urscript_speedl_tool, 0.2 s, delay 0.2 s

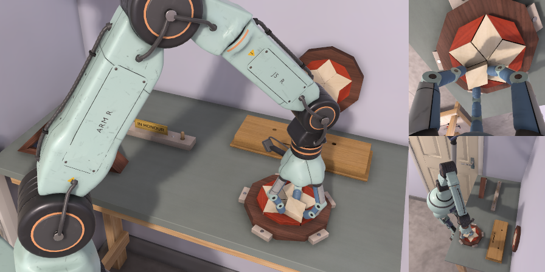R 203 693 690, 0 100 0, 97 0 26, 44, tips 0 -31 146, 26 14 146, -26 14 146. Base. Camera 1621, 1 59 80, 100 -1 0

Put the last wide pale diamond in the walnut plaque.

speedl(in_tool([0.000, 0.000, 0.000, 0.00, 0.00, 0.00]), a=5)
rq_move(167)
set_thumb([0.000, -0.047, 0.007])
set_index([0.036, 0.027, 0.009])
set_middle([-0.037, 0.026, 0.008])
set_base([0.000, 0.000, 0.00])
